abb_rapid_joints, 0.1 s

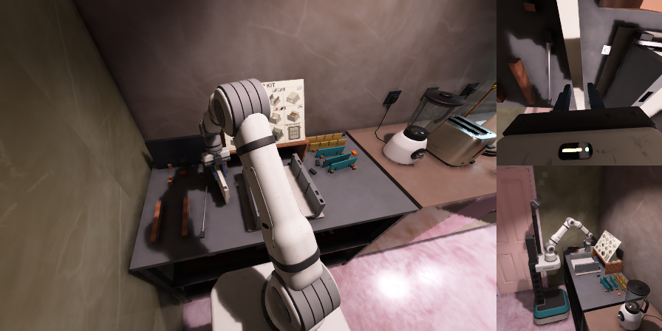R joints -15 40 93 2 65 3, 555 143 123, -30 -5 -95, 19 -98 -1, 32. Torso joints 566. Base. Camera 3 133 739, 68 -15 -71, -21 -98 0
MoveAbsJ [-15.3,39.9,92.8,2.0,65.1,3.4], vmax, fine, tool0;
g_MoveTo 31.7;
Set_torso [565.6];
Set_base [0.0,0.0,0.0];

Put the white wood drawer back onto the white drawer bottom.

MoveAbsJ [-15.4,40.0,92.6,1.7,65.4,3.7], vmax, fine, tool0;
g_MoveTo 0.0;
Set_base [0.1,0.0,0.0];
